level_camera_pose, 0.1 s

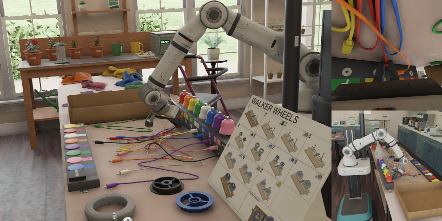R 30 481 1594, 48 70 53, -74 0 67, 11. Base. Camera 1302, -1 26 97, 100 4 0
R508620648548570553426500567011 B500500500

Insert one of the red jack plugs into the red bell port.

R504613648545570556422500563000
